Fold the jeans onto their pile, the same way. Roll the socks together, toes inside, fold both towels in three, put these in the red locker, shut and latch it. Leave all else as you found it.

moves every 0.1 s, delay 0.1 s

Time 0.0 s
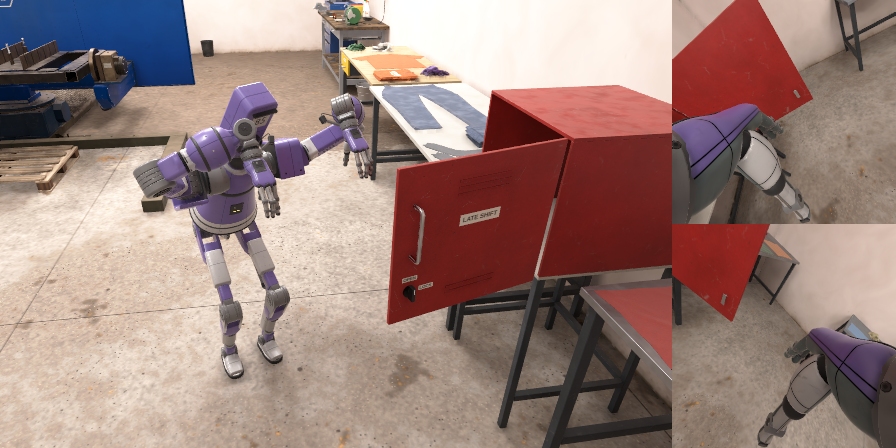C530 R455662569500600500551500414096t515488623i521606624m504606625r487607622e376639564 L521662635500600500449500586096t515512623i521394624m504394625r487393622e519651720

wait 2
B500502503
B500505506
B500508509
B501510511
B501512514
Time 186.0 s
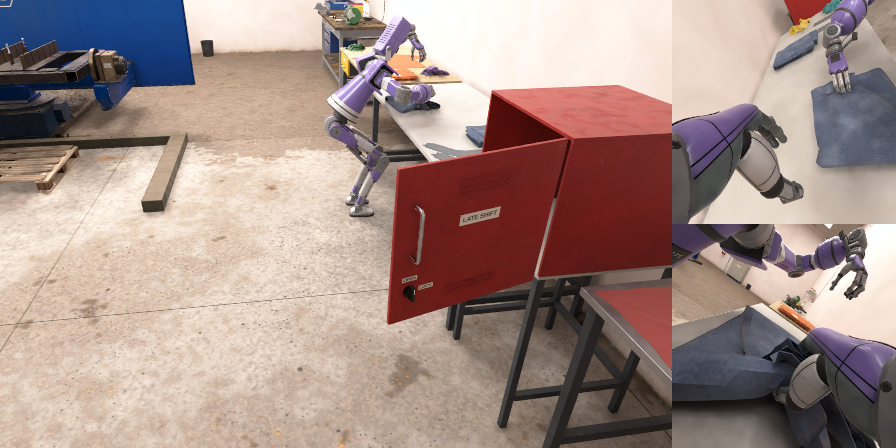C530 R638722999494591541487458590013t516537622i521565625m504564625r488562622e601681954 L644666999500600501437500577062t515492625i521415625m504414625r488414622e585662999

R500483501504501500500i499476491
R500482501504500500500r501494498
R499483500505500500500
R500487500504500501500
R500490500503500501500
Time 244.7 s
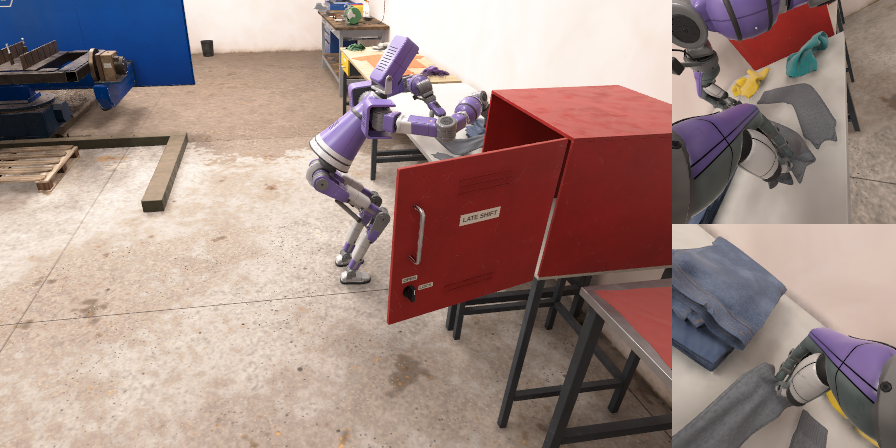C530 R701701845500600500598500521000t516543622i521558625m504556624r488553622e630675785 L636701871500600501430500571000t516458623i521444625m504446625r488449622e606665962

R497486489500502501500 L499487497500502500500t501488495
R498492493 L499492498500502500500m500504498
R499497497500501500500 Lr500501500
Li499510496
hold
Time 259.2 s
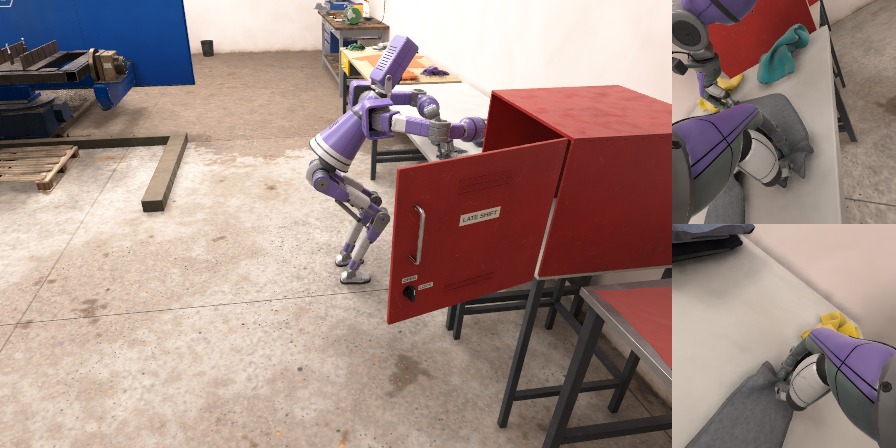C530 R709729810499600500599501513003t516542620i521558623m504562623r488562622e620672769 L643729842502600499436502577004t516458620i521442623m504436623r488437622e619681937

R497504499t500503499 L501502498t501496499i500503500m500502500
R497504499i500497500m500498501r500498500 L502503498i500503500r500502500
R497504499t500504499r500498500 L502503498t501495499i500504500m500502501
R497504499t500505499i500496499m500498500 L502502498r500502500
R497504499m500498500r500498500 L502503498t501493498i500504499m500502500r500502500
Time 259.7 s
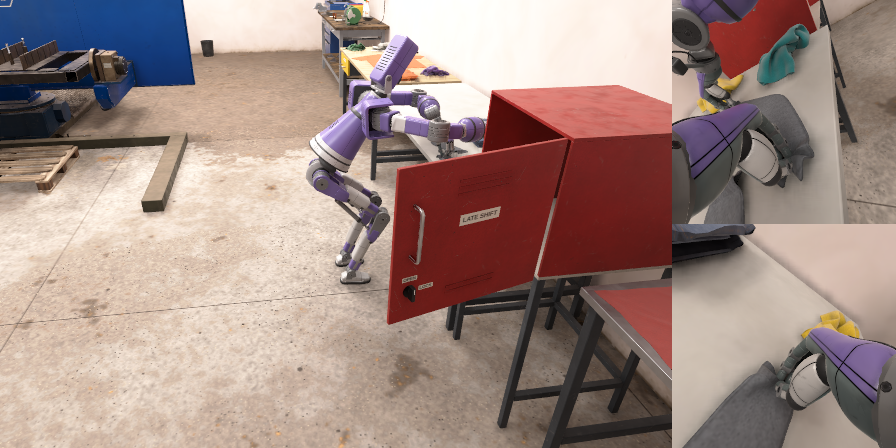C530 R707729810500600500599500513001t516543620i521557623m504560624r488559622e619673768 L644729841502600499436502577002t516459621i520444623m504440623r488441622e620681936

R497505499t500506499i499495499m500498500 L502503498t501492498i500505499m500502500r500503500
R497505499m500498500r500498500 L502503498
Rt500506498m500498500 L502502498t501491497m500501500
R498505499t500507497i500493498m500497499r500498500 Li500506498m500502500r500502500
R499504499 Lt501490497
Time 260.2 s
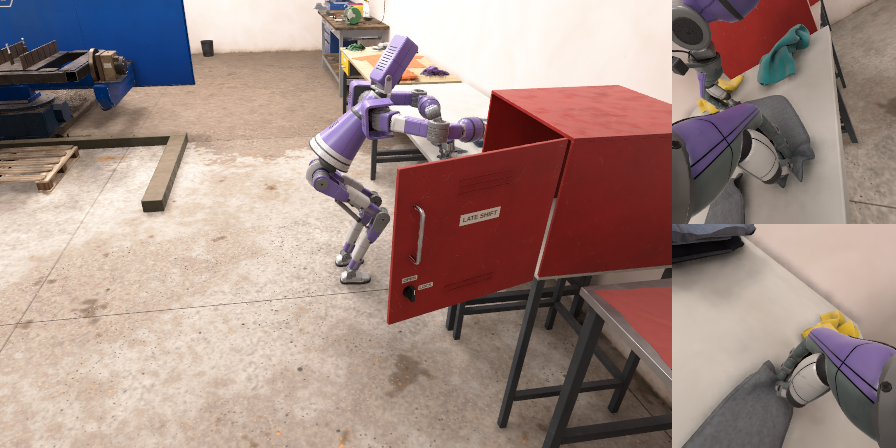C530 R706729810500600500599500513000t516543621i520558624m504558624r488556622e618672767 L644729840502600499436502577000t516458622i521444624m504442624r488444622e620681935

hold
Li499507498m500502500r500501500
Ri500493498 Lt501490496r500501500
Lt501489496i499508497
Rm500497500 Lm500502499r500502500
Li500509497
Rt500508497r500499500
Rt500509497i499493498
R499501499m500497499 L500499499
R498494498i500492498r500499500 L499492497
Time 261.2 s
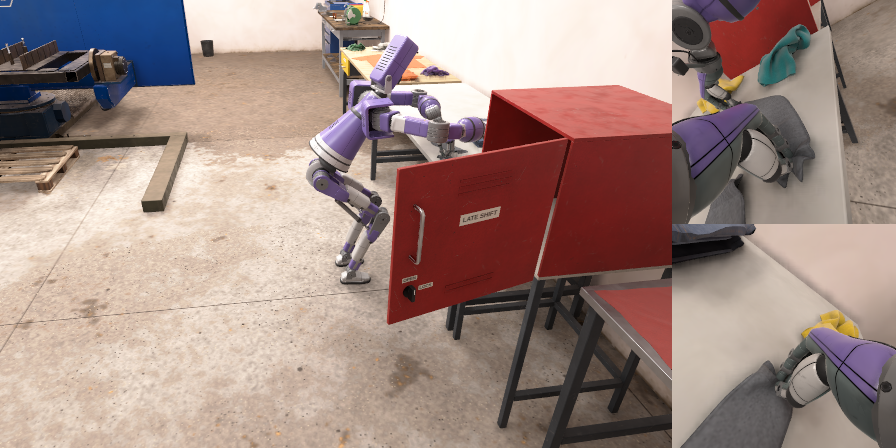C530 R706729809499600500599501513000t516543622i520557625m504557624r488554622e618672767 L644729840502600499436502577000t516458623i521445625m504445624r488448622e620681935

R498484496i500492497 L498483495t501488496
R497474494t500510496m501497499r500499500 L497474493501500501500
R496471492i499492497 L496471493m500502500
R496471491499500500500 L497471493501501501500i499510497r500501500
R496470490499501500500m500497499 L497471492500502501500t501488495
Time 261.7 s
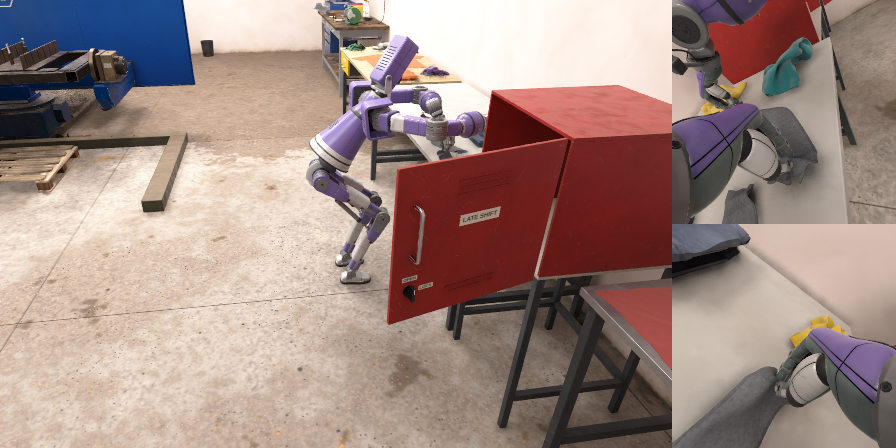C530 R704716806499600500599501513000t516542622i520557625m505556624r488553622e616669765 L643716837500600500436500577000t516457623i521444625m504445624r488448622e621674931

R495469486500503500500 L497469492500503501500i499511496m500502499r500501500
R495469484500504500500 L496469492500503500500r500501500e500479493
R494469483500504500500 L496469492500504500500
R493472484500503500500e492489495 L497473493500504500500
R492478487500503500500 L498478495500503500500
